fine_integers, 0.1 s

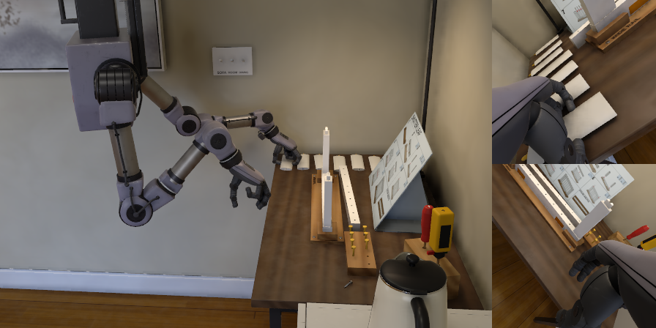R 370 -287 156, -13 -5 -99, 99 0 -13, 54, tips 15 12 124, 24 81 126, 5 81 125, -11 40 66, -27 38 59. L 647 339 -2, 1 0 -100, -95 31 -1, 26, tips 15 -18 108, 23 -74 109, 5 -44 71, -11 -40 62, -27 -38 57. Base. Camera 129 -1692 853, 16 91 -37, 98 -18 -3
36972,-28694,15596,-21794,-21770,2012,5410,1525,1208,12398,2358,8110,12559,500,8127,12538,-1126,3969,6629,-2704,3757,5904,64707,33914,-172,-18474,25342,-137,2609,1509,-1772,10807,2339,-7401,10904,500,-4362,7055,-1140,-4017,6213,-2710,-3760,5655,0,0,0

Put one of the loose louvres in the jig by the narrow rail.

36943,-28707,15614,-21795,-21771,2012,5404,1503,1181,12403,2392,8159,12556,500,8176,12534,-1136,3969,6554,-2740,3781,5890,64658,33924,1175,-18477,25366,-90,1109,1578,-2485,10706,2250,-6726,10735,500,-4361,6755,-1139,-4016,5945,-2709,-3760,5518,-15,8,3
